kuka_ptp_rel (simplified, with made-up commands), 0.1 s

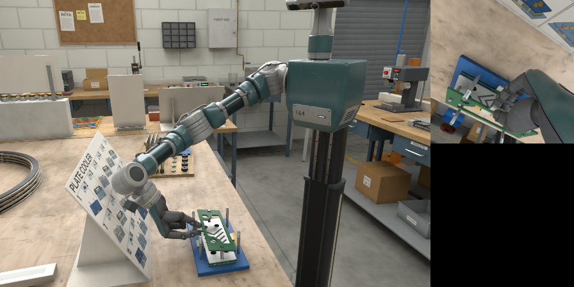R joints 62 20 -63 43 96 -101 61, 545 -58 66, -72 66 -21, 17 -12 -98, 0, tips 15 39 124, 24 53 125, 6 53 125, -10 42 56, -22 41 51. Torso joints 812. Base. Camera 1009 478 545, -67 -67 -32, -71 71 0

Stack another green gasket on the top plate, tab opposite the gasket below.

PTP_REL {A1 -0.20, A2 -0.20, A3 -0.05, A4 -0.40, A5 -0.28, A6 0.32, A7 -0.36}
